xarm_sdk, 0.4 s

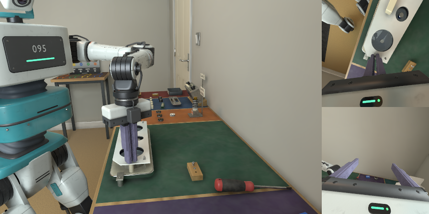R 427 -273 496, 91 41 -7, 42 -90 11, 128. L 441 -8 68, 0 -1 -100, 52 85 -1, 7. Base. Camera 737 -504 395, -35 89 -29, 93 36 -3
right.set_servo_cartesian([427.2, -272.9, 496.3, 122.0, -82.5, 82.7])
right.set_gripper_position(850)
left.set_servo_cartesian([440.8, -8.5, 68.1, -179.7, 0.2, 148.7])
left.set_gripper_position(48)
base.move(0.0, 0.0, 0.0)

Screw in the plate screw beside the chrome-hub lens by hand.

right.set_servo_cartesian([427.5, -272.6, 496.2, 122.3, -82.5, 82.4])
left.set_servo_cartesian([440.9, -6.5, 68.1, -180.1, 0.0, 97.6])
left.set_gripper_position(3)
base.move(-0.1, 0.0, 0.0)
